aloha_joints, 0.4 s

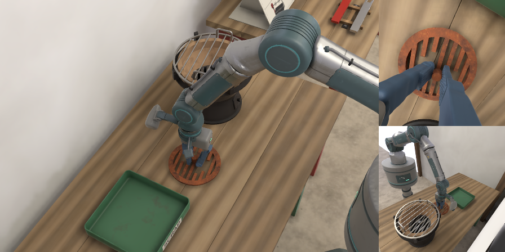R joints -22 65 83 0 32 88, 606 230 20, 0 0 -100, 91 41 0, 17. Torso joints 285. Camera -1 787 1218, 46 -42 -78, -70 -72 -3
[-0.379, 1.134, 1.448, 0.001, 0.556, 1.528, 0.19, 0.285]

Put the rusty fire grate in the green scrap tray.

[-0.429, 1.036, 1.459, -0.001, 0.645, 1.579, 0.00, 0.285]
